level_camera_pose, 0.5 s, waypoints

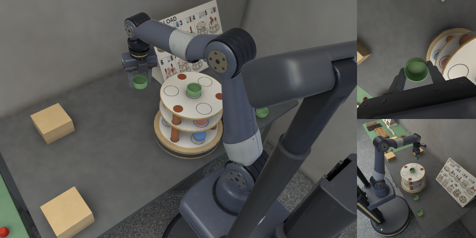R -86 730 803, -1 100 0, 93 1 36, 52. Base. Camera 974, 5 75 65, 100 -7 0
R479682451499600500593501536052 B500500500

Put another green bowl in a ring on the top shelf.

R503675447500600500577500564048
